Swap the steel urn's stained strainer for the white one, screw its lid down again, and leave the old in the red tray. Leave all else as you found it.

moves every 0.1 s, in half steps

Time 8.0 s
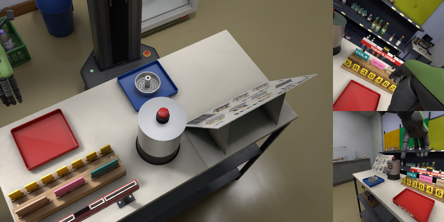C561 R407727385500600500542500409096t515488623i521606624m504606625r487607622e389629458

hold
E490498
E465492
E435484
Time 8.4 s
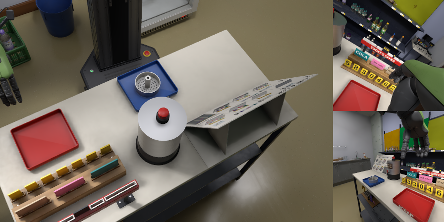C561 R407727385500600500542500409096t515488623i521606624m504606625r487607622e389629458

E414479
E413478
E434484
hold
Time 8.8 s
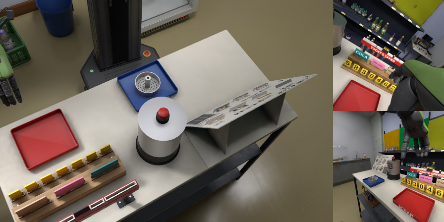C561 R407727385500600500542500409096t515488623i521606624m504606625r487607622e389629458

hold
hold
hold
hold
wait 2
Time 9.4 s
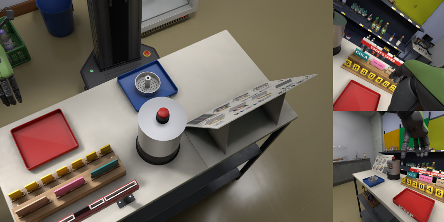C561 R407727385500600500542500409096t515488623i521606624m504606625r487607622e389629458

B499500505
B497500516
B494500533
R504498501 B490500548
